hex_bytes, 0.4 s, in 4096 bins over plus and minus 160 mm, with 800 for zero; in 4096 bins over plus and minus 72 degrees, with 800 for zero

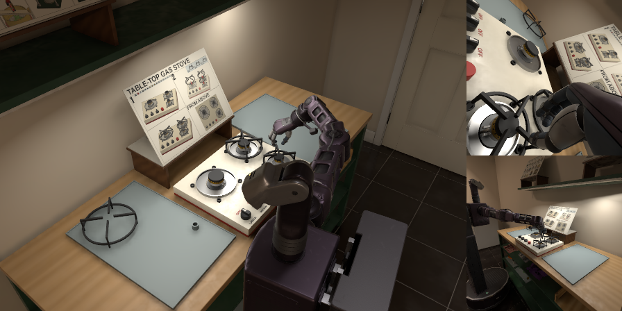R 171 931 1206, -10 98 18, -99 -8 -11, 19, tips 12 23 105, 20 58 107, 5 50 102, -8 34 55, -18 33 49. Base. Camera 1873, 0 64 77, 100 0 0

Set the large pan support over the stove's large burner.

80080080080080080042B7FE6DA7D97BB9047CC80D7AC689800800800800800800800800800
